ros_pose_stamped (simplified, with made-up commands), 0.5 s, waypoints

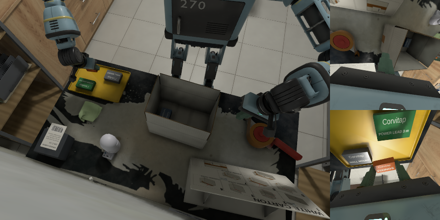R 224 -517 844, -39 -1 -92, 2 -100 0, 53. L 458 172 1038, -5 -31 -95, -15 -94 32, 0. Base. Camera 768 -28 1727, -39 -9 -92, -17 98 -2
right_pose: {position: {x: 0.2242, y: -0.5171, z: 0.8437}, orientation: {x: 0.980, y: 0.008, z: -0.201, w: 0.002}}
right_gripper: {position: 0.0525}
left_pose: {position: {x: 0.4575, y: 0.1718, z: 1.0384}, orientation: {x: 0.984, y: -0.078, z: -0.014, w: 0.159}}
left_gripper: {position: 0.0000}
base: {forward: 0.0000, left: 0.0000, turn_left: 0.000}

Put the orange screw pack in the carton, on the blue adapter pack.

right_pose: {position: {x: 0.3052, y: -0.3671, z: 0.9545}, orientation: {x: 0.936, y: 0.287, z: -0.195, w: 0.057}}
right_gripper: {position: 0.0426}
left_pose: {position: {x: 0.4582, y: 0.1719, z: 1.0379}, orientation: {x: 0.984, y: -0.078, z: -0.014, w: 0.159}}
left_gripper: {position: 0.0003}
